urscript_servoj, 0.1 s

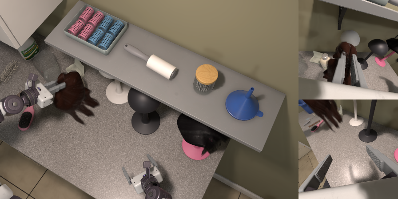R joints 128 58 -109 134 -37 4 117, 474 -91 222, 41 67 -62, 85 -53 0, 104. L joints 143 67 -102 114 -60 -4 127, 581 308 393, 88 -24 -41, -27 -96 0, 14. Torso joints 696. Camera 242 -297 1473, 37 22 -90, 50 -87 -1
servoj([2.2355, 1.0148, -1.9101, 2.3322, -0.6393, 0.0618, 2.0443]) # right
rq_move(0) # right
servoj([2.4944, 1.1741, -1.7852, 1.9959, -1.0516, -0.0639, 2.2201]) # left
rq_move(220) # left
set_torso([0.696])

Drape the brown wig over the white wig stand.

servoj([2.4949, 1.1746, -1.7847, 1.9984, -1.0516, -0.0675, 2.2230]) # left
rq_move(234) # left
